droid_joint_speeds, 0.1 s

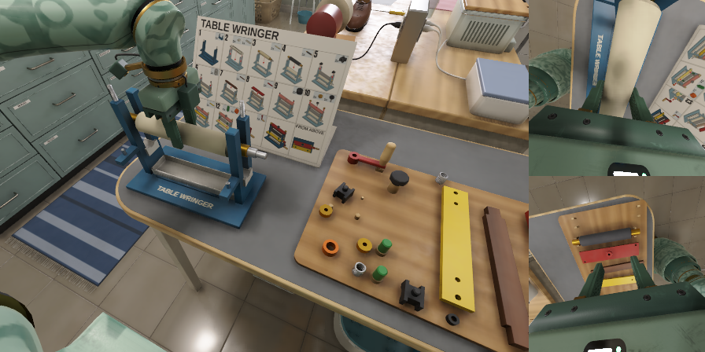R joints 136 63 -111 80 -124 130 56, 507 -458 290, -1 -1 -100, -100 -5 1, 48. L joints 122 65 -113 107 -114 102 -79, 477 354 155, 0 0 -100, 100 5 0, 44. Torso joints 262. Base. Head 25 49. Camera 170 33 494, 60 28 -75, 42 -91 0

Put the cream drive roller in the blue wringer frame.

[0.00, 0.00, 0.00, 0.00, 0.00, 0.00, 0.00, 0.57, -0.32, -0.03, -0.01, -0.05, -0.05, -0.35, 0.16, 0.69, 0.000, 0.000, 0.000, 0.00, 0.00, 0.00]
